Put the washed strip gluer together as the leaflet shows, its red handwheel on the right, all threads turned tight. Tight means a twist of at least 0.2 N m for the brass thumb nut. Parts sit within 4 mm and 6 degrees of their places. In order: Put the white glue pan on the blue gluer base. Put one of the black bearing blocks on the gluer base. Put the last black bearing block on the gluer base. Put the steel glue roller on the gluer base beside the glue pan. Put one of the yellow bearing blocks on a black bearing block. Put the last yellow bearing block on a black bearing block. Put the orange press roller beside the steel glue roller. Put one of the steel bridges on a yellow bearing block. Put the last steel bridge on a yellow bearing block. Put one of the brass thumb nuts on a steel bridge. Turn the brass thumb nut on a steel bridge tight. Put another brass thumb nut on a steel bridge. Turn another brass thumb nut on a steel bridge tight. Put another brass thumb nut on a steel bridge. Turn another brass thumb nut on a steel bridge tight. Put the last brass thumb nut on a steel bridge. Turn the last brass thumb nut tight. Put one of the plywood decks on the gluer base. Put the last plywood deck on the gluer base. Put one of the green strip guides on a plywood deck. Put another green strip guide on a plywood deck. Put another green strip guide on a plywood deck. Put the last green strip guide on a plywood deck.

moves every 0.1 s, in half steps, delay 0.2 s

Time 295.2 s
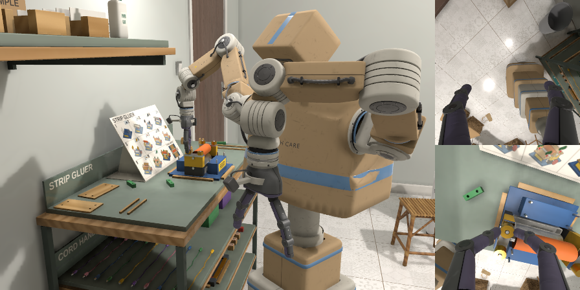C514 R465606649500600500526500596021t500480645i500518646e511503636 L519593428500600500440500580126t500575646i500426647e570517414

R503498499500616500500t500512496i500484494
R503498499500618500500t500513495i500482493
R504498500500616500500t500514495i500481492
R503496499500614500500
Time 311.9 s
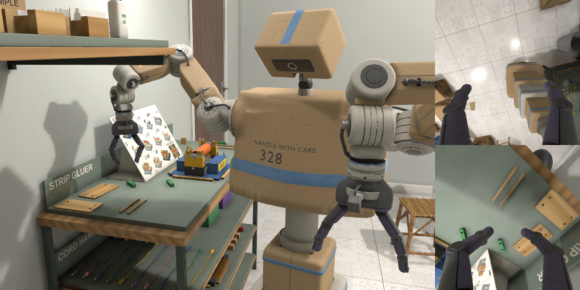C514 R413600587501600500409501458054t500464646i500535647e464512601 L561593409500600500413500549126t500575646i500426647e613517417

R479506493499460502500t500495500i500506500
R480506491499460502500t500494500i500506500
R480506491501460503500t500495500i500505500
R480506491502460501500t500495500i500505500
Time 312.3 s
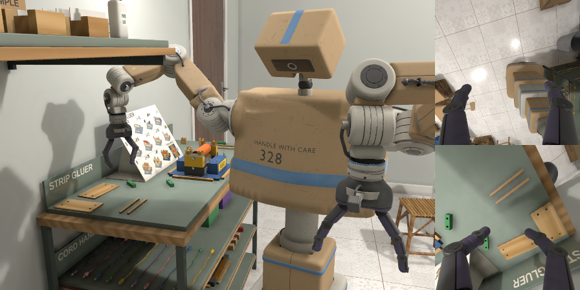C514 R409602585501600500422500437065t500459646i500540647e460513598 L561593409500600500413500549126t500575646i500426647e613517417

R480506491500460500500t500495500i500505500
R480506491499460502500t500494500i500506500
R480508491499460502500t500495500i500505500
R482506492500460500500t500495500i500506500
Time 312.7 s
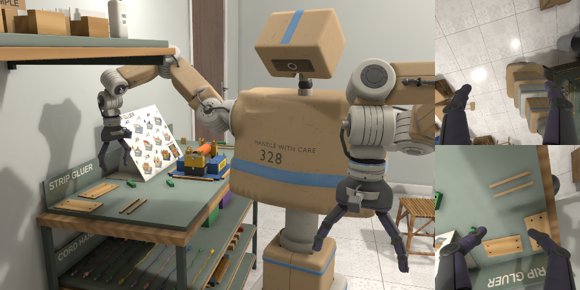C514 R404604583500600500444500417077t500453646i500546647e455513595 L561593409500600500413500549126t500575646i500426647e613517417

R480506491500460500500t500495500i500505500
R480506491499462502500t500494500i500506500
R480506491499460502500t500496500
R482506492500460500500t500495500i500506500
